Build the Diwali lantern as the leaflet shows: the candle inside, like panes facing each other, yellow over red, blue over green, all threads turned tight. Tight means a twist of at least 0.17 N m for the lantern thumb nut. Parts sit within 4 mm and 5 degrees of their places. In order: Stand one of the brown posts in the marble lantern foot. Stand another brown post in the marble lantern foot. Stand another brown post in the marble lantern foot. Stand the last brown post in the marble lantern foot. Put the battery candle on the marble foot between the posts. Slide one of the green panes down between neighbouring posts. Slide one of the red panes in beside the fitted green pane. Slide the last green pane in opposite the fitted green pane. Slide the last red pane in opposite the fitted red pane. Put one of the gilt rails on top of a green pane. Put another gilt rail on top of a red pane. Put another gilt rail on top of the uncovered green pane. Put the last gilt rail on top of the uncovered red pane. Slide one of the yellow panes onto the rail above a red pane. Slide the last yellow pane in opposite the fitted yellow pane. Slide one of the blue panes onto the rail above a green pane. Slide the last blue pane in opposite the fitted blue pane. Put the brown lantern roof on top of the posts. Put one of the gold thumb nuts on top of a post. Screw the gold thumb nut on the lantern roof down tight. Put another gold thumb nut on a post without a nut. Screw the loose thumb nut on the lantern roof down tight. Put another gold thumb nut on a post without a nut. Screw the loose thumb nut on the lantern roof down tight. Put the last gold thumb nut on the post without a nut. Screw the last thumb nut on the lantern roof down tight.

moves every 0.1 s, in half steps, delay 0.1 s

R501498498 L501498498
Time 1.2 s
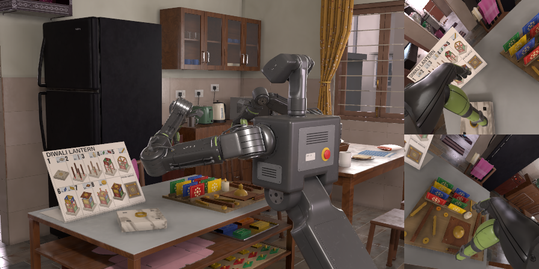C507 R543572765499600500436499576096t515488623i521606624m504606625r487607622l472604602e627553770 L467583717500600499564499423096t515512623i521394624m504394625r487393622l472396602e461574637

Rm500498500
Ri498500500m500481499r500489501l500498501
Ri496500500m500456485r500458494l502476507
Ri495500500m502444462r502436467l506446496
Rm502458456r503448447l507438468
Ri498500500m502481468r502475456l504461454
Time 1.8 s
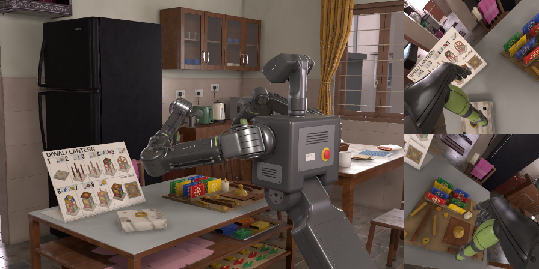C507 R543572765499600500436500576076t515488623i517605624m505553600r488551604l476564606e627553770 L467583717500600499564499423096t515512623i521394624m504394625r487393622l472396602e461574637

Rl502488462
Rm500499494l500500484
Rm500500495r500501495l501500495
R501492498 L501492498
R501478498e500482500 L501478498e500482500
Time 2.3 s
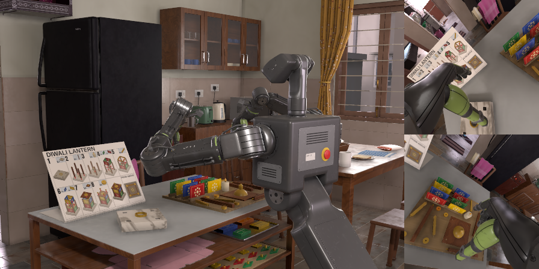C507 R543572765499600500436500576072t515488623i516605624m506543575r490539568l479538561e627553770 L467583717500600499564499423096t515512623i521394624m504394625r487393622l472396602e461574637

R501462498l500501499e500464500 L501462498e500464500
R501450498e498454499 L501448498e499454502
R502454497e497460500 L502454497e500460503
R502454497e497460500 L502454497e500460503
R501458498e500462500 L501458498e500460500
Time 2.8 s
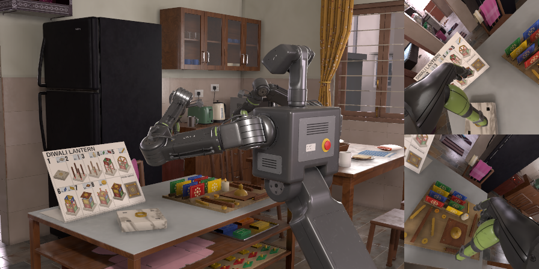C507 R543562765499600500436500577072t515488623i516605624m506543574r490540566l479539560e626544770 L467572717500600499564499423096t515512623i521394624m504394625r487393622l472396602e461565638

R501466498e500466500 L501466498e501464498
R501478498e502474501 L501478498e501474496
hold
hold
hold
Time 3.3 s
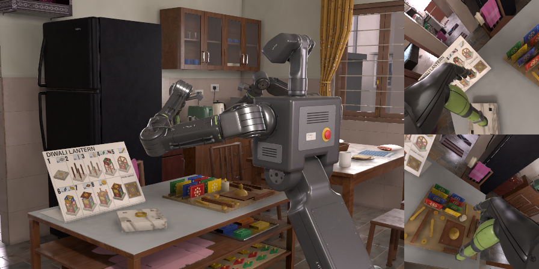C507 R543556765499600500436500576072t515488623i516605624m506543574r490540566l479539560e627536770 L467566717500600499564499423096t515512623i521394624m504394625r487393622l472396602e461557637

hold
hold
R510514500500498500500t500511501i500489501 L499498477
R519536504500496500500t500512501 L495498452
R530564507500494500500t500513501i500486501 L492498425
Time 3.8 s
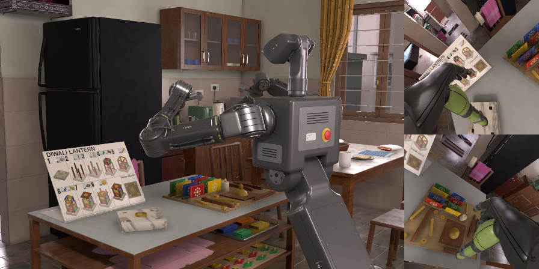C507 R544558766500600500435500576063t515493624i516599625m506543574r490540566l479539560e628537770 L467566714500600499564499423096t515512623i521394624m504394625r487393622l472396602e461558636

R540584509500490500500t500512500i500487500 L491498410
R546594511500490500500t500513500i499486500 L492498403
R547598514500490500500t500512500i500488500 L490498404
R547602514500488500500t500512500i500488500 L489498403
R545602513500488500500t500510500i500488500 L489498403
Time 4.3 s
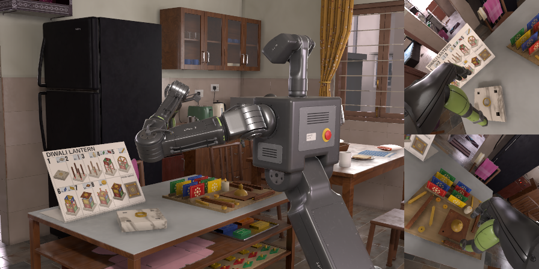C507 R555583769500600500428500570034t515512624i515579625m506543574r490540566l479539560e645548766 L464566690500600500564500423096t515512623i521394624m504394625r487393622l472396602e460557612

R539602511500492500500t500509500i500490500e553516474 L489498403500500500500
R531600508500494500500t500509500i500495500 L489500403
R519592504t500502499i500495499 L488498410
R510586503t501516496i502481495m500500498r500500498l500500498 L491496417e591370374
R504586501t500505499i500494499m500501500r500500499l501500500 L492496415e608382395
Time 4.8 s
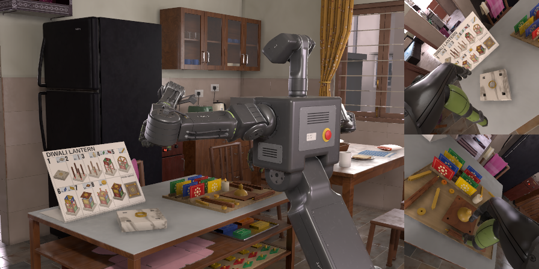C507 R562610772500600500424500565016t515524624i516567625m506543574r490540566l479539560e658554760 L461566665499600499564500423096t515512623i521394624m504394625r487393622l472396602e472539575

R503590500t501518495i502485495m500500498r500501498l500500498 L490496409e617408414
R501578498502498501500t499494502i498511503m500500502r500500501l500500501 L490498419
R501556498 L491498437
R501532498 L495498462
R500512500t500496501 L497498483500500500500
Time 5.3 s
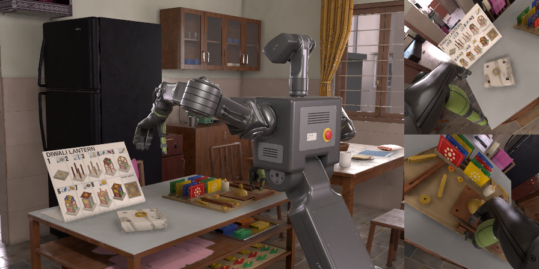C507 R563630772500600500424500565011t515528624i515565625m506544575r490540566l478539559e656562759 L459566645500600500564500423096t515512623i521394624m504394625r487393622l472396602e498518555

hold
hold
R502496501 L502498501
hold
hold
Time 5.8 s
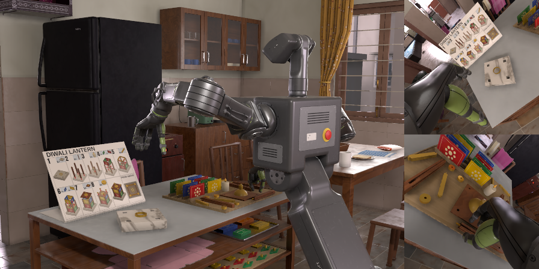C507 R562631772500600501424500565014t515526624i515567626m506544575r490540566l478539559e656562759 L459566644500600500564500423096t515512623i521394624m504394625r487393622l472396602e501517554

R502496501 L503496500
R502494501
hold
hold
hold
R499516502499500502500
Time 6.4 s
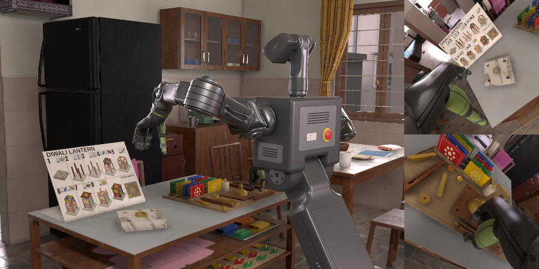C507 R563630772500600501424500565014t515526624i515567626m506544575r490540566l478539559e656562759 L459566644500600500564500423096t515512623i521394624m504394625r487393622l472396602e501517554

R496530505
R496534505
R499528502
R501522498
R504516498
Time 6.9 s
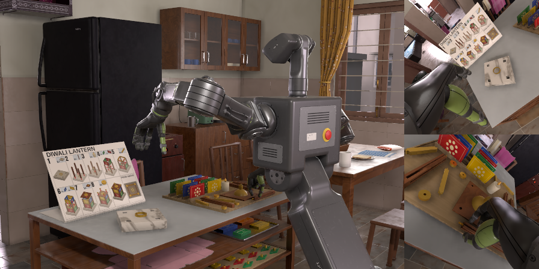C507 R562637773499600500424499565014t515526624i515567626m506544575r490540566l478539559e654565758 L459566644500600500564500423096t515512623i521394624m504394625r487393622l472396602e501517554

R502510497
R502504497
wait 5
R500500500
hold
hold
hold
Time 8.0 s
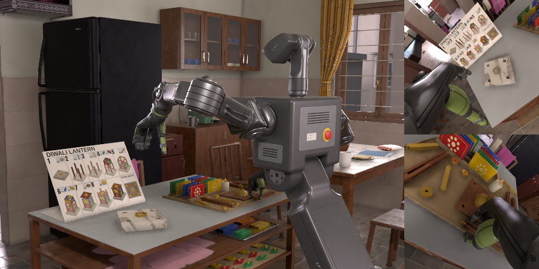C507 R562640773499600500424499565014t515526624i515567626m506544575r490540566l478539559e654566758 L459566644500600500564500423096t515512623i521394624m504394625r487393622l472396602e501517554

Rt500505500i500494500
hold
Rt500505500i501493500
Rt500504500i501493500
Rt500504500i501494500
Rt500501500i500497499
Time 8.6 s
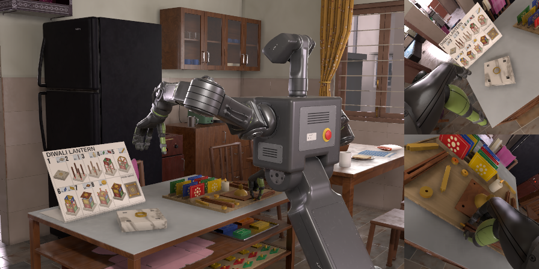C507 R562640773499600500424499565005t515531625i516560626m506543575r490540566l478539559e654566758 L459566644500600500564500423096t515512623i521394624m504394625r487393622l472396602e501517554

R503500500t501504499i501495498m500500498r500500498l501500499
Rm500500497r500500497l501500497
R501490498t501507498i501493498
R500472500m500500497r500500497
R500448500m500500497r500501498l500501498
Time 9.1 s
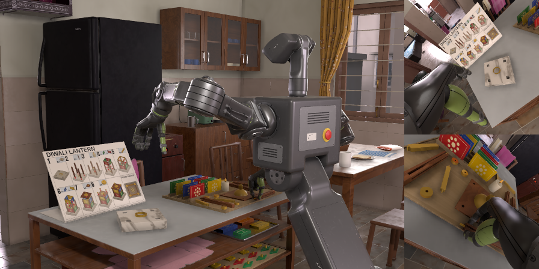C507 R562639773499600500424499565004t515532625i516559626m506544572r490540563l479539557e654566758 L459566644500600500564500423096t515512623i521394624m504394625r487393622l472396602e501517554

R502426501e511462508
R503414500
R502412501
R500412500
R500412500
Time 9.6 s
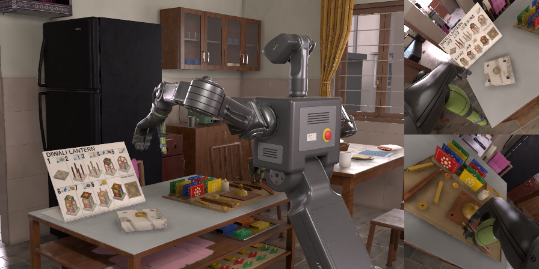C507 R562618773499600500424499565004t515532624i516558626m506544570r490541562l479540555e657558759 L459566644500600500564500423096t515512623i521394624m504394625r487393622l472396602e501518554

R500412500
R501414498
R501424498
R500442500
R502466501
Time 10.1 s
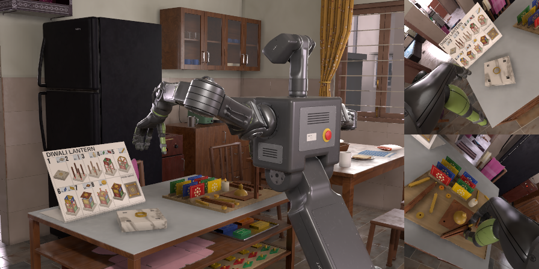C507 R562596772499600500424499565004t515532624i516558626m506544569r490541562l479540555e659551760 L459566644500600500564500423096t515512623i521394624m504394625r487393622l472396602e501518554

R500486500
hold
R500498500
hold
R502494501t500510497i501491497m500500499r500501499
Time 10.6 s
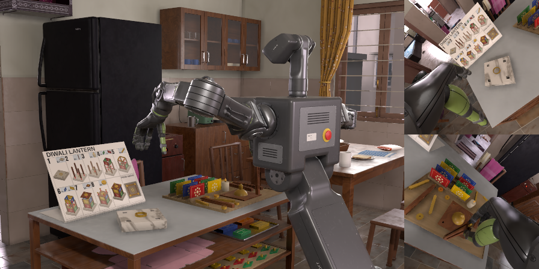C507 R562593772499600500424499565003t515532624i516558626m506544569r490541562l479540555e659549760 L459566644500600500564500423096t515512623i521394624m504394625r487393622l472396602e501518554

R503484500t501516495i502486495m500500497r500501498l500500499
R501476498t501518494i503484494r500500497l500501498
R501476498t502517495m500500497r500501497
R500482500i503483494m500500497l500501498
Rm500500497r500501498l500501498
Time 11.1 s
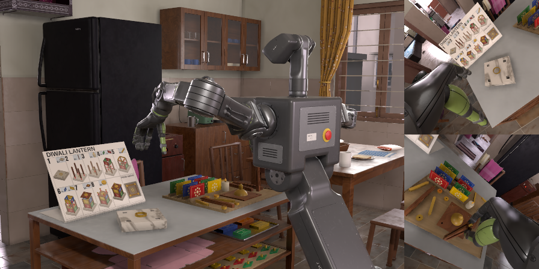C507 R563589772499600500424499565003t515533624i516558626m506544566r490542558l478541553e658548760 L459566644500600500564500423096t515512623i521394624m504394625r487393622l472396602e501518554

hold
Rm500501498r499501498
R503498500
B500500503
B501501513
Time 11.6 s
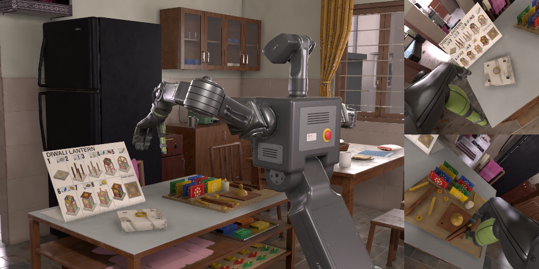C507 R563588772499600500424499565004t514533624i516558626m506545563r489543556l478542551e658548761 L459566644500600500564500423096t515512623i521394624m504394625r487393622l472396602e501518554

B502503528
B503504542
L498500499 B503505553
B504506562
B504507568
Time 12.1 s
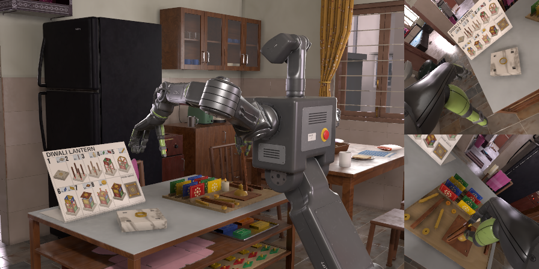C507 R543588767499600500415499553004t514533624i516558626m506545563r489543556l478542551e643548768 L459566626500600500574500433096t515512623i521394624m504394625r487393622l472396602e511518544

B504507572
B504507573
R501498498t504517494l500500499 B505506570
B504506564
B503505555
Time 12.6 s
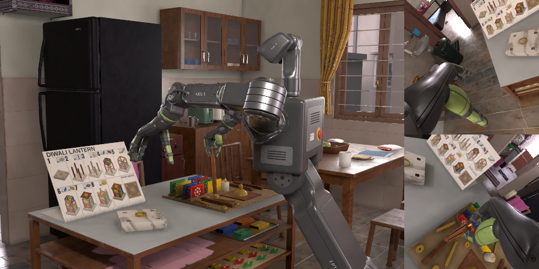C507 R508588751499600500404499529004t515533624i516558626m506545563r489543556l478542551e605548778 L465566592500600500589500455096t515512623i521394624m504394625r487393622l472396602e536518527

B503504544
B502503531
B501502517
hold
hold
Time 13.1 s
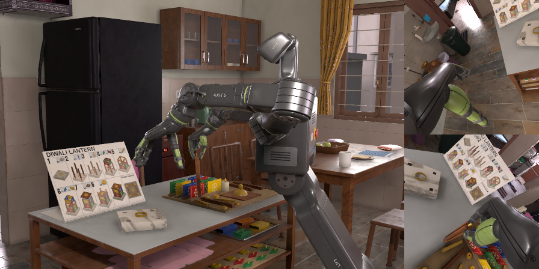C507 R494588740499600500401499516004t516533624i516558626m506545563r489543556l478542551e583548779 L471566577500600500594500467096t515512623i521394624m504394625r487393622l472396602e553518521

Rt501517495
hold
hold
hold
R492484494500498500500
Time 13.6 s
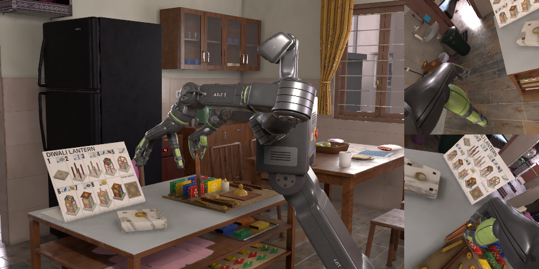C507 R494588740499600500401499517004t516533625i516558626m506545563r489543556l478542551e583548779 L471566577500600500594500467096t515512623i521394624m504394625r487393622l472396602e552518521

R478472486499496502500
R445478470499490502500
R417492455497484500500
R401498443496482502500
R393500440496480505500
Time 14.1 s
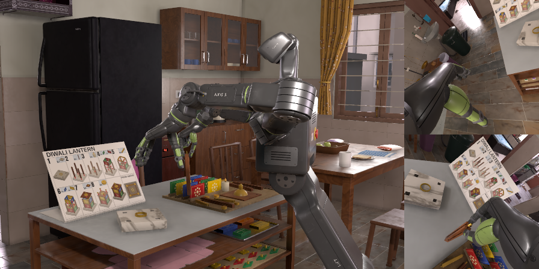C507 R481584733499600498400499508004t516533625i516558626m506545563r489543556l478542551e570550777 L471566577500600500594500467096t515512623i521394624m504394625r487393622l472396602e552518521

R393500440496480505500
R394500438496480505500e402506451
R396498439496480505500e405502444
R396498439496480505500e410500437
R393498440496480505500e414500428
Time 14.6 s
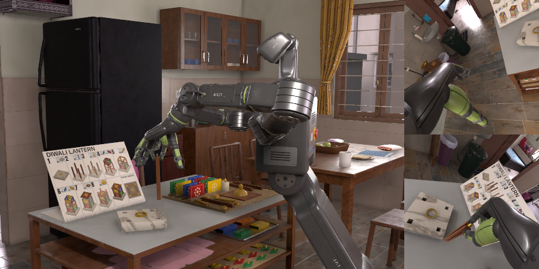C507 R451585715497600494401497489004t516533625i516558626m506545563r489543556l478542551e542553765 L470566577500600500594500467096t515512623i521394624m504394625r487393622l472396602e552518521

R395500441496480505500e417496420
R399502445496482505500
R414506452498484506500
R445516470498490506500
R477528488
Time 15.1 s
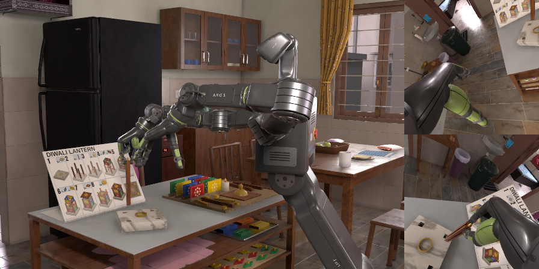C507 R425586700497599490404494472004t516533625i516558626m506545563r489543556l478542551e520552743 L470566577500600500594500467096t515512623i521394624m504394625r487393622l472396602e553518521

R494520501
R500506503
hold
hold
hold
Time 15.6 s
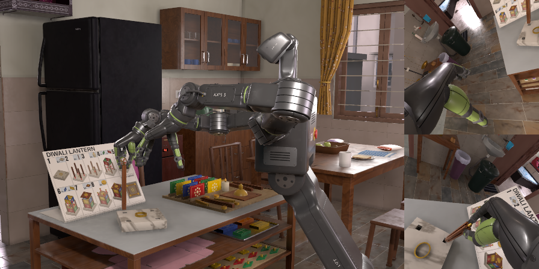C507 R423590699495599490404493472004t516533625i516558626m506545563r489543556l478542551e518554739 L470566577500600500594500467096t515512623i521394624m504394625r487393622l472396602e553518521

R503502502498500499500
R504506505497500498500
R504508505
R503508502498500499500
R502510501
